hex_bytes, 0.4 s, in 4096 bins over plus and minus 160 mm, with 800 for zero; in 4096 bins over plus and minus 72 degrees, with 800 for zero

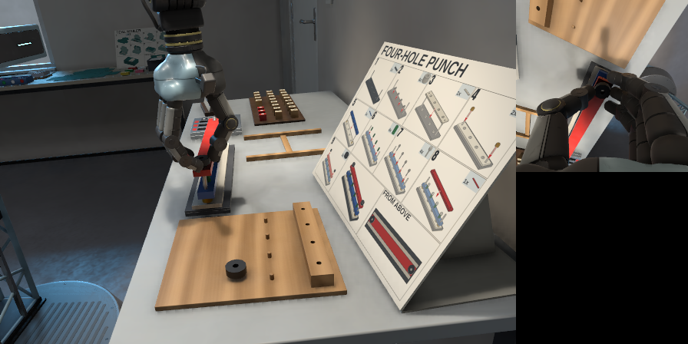R -121 243 654, 0 100 0, -91 0 -41, 24, tips 0 -24 176, 30 17 176, 0 24 178, -30 16 176. Base. Camera 360, -3 40 91, 100 8 0

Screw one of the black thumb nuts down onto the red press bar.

8028067FF80380481FD118007D47FC80081C7FF80082C80280081C7FF800800800
